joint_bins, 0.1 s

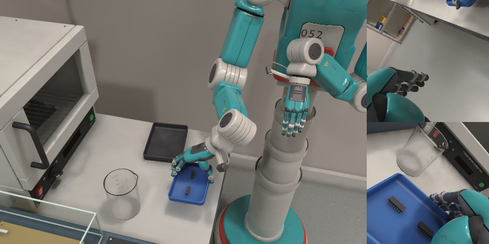R joints 24 14 -18 86 -21 -101 102, 367 -229 64, 19 -2 -98, 0 -100 2, 63, tips 10 -12 79, 14 74 80, 2 74 81, -8 74 78, -18 69 67. L joints 13 1 -68 129 -27 -116 54, 204 -41 131, -2 0 -100, -100 0 2, 63, tips 10 8 81, 14 -69 82, 3 -70 83, -8 -70 80, -19 -69 68. Torso joints 419. Camera 845 -122 671, -72 -19 -67, -25 97 -1

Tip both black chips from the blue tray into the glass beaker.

128 128 128 128 128 128 128 246 128 128 128 128 129 127 128 128 128 128 128 128 128 129 127 128 128 128 128 128 128 128 255 128 128 128 128 128 128 128 128 128 128 128 128 128 128 128 128
